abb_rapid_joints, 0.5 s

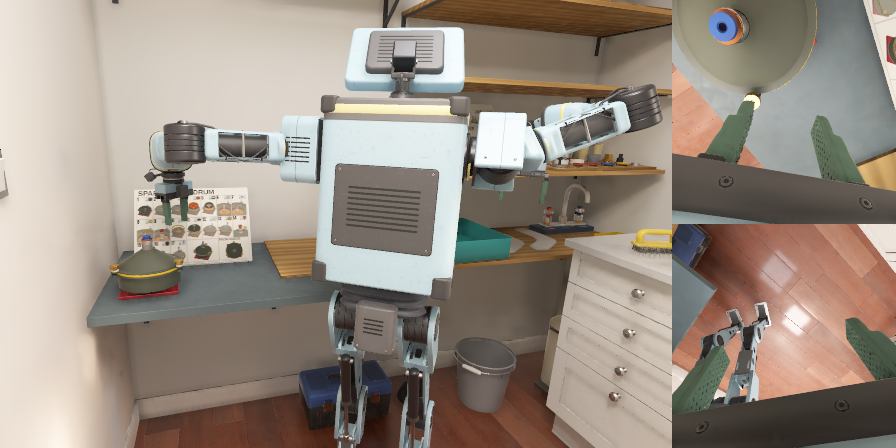R joints -20 116 29 126 108 -76 46, 326 -349 1117, 0 0 -100, 0 -100 0, 110. L joints 91 143 -96 104 92 -80 42, -31 692 1023, 0 0 -100, 99 -14 0, 55. Torso joints 520. Base. Camera -1109 -191 1359, 92 30 -25, 31 -95 3
T_ROB_R: MoveAbsJ [-20.3,116.1,28.5,126.0,108.4,-76.0,46.1], vmax, fine, tool0;
T_ROB_R: g_MoveTo 110.0;
T_ROB_L: MoveAbsJ [91.4,143.1,-95.7,103.8,92.1,-80.4,42.0], vmax, fine, tool0;
T_ROB_L: g_MoveTo 54.8;
Set_torso [520.1];
Set_base [0.0,0.0,0.0];

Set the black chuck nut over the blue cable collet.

T_ROB_R: MoveAbsJ [-20.2,116.0,28.5,126.1,108.5,-76.0,46.1], vmax, fine, tool0;
T_ROB_L: MoveAbsJ [91.9,139.6,-98.1,124.0,86.9,-78.6,65.6], vmax, fine, tool0;
Set_base [0.1,-0.1,0.0];
